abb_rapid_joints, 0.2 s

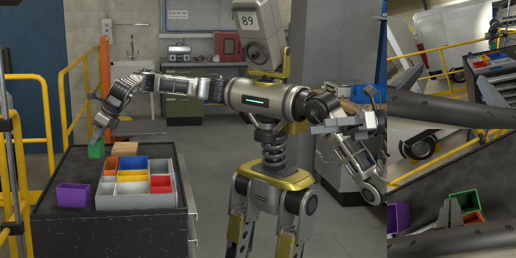R joints 100 52 -94 93 -114 94 91, 540 -357 143, 31 -39 -87, -79 -61 0, 2. L joints -7 37 70 128 118 -85 131, 300 361 286, 75 -66 -7, -63 -66 -41, 110. Torso joints 480. Base. Camera 1313 911 586, -68 -68 -27, -71 70 0
T_ROB_R: MoveAbsJ [99.9,52.4,-94.4,92.8,-113.8,94.0,90.8], vmax, fine, tool0;
T_ROB_R: g_MoveTo 1.8;
T_ROB_L: MoveAbsJ [-7.2,37.5,69.6,127.8,118.0,-85.0,130.7], vmax, fine, tool0;
T_ROB_L: g_MoveTo 110.0;
Set_torso [480.0];
Set_base [0.0,0.0,0.0];

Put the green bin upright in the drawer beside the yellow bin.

T_ROB_R: MoveAbsJ [99.9,44.4,-93.8,90.6,-112.9,94.0,91.1], vmax, fine, tool0;
T_ROB_R: g_MoveTo 0.1;
T_ROB_L: MoveAbsJ [-7.2,37.4,69.6,127.8,118.0,-85.0,130.6], vmax, fine, tool0;
